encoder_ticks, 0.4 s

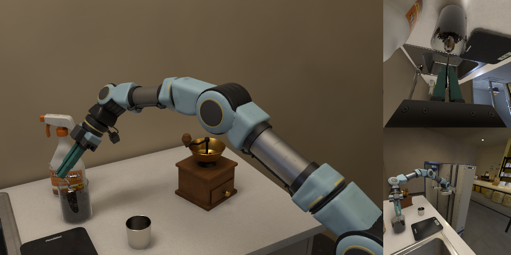R joints 70 57 6 49 39 62 -89, 596 -786 158, 67 1 -74, -9 99 -6, 6. Torso joints 705. Camera 763 265 752, -43 -80 -42, -88 47 0
2843,2696,2116,2610,2486,2756,1037,6,705

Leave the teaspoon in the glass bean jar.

2843,2708,2098,2638,2507,2736,1004,0,705
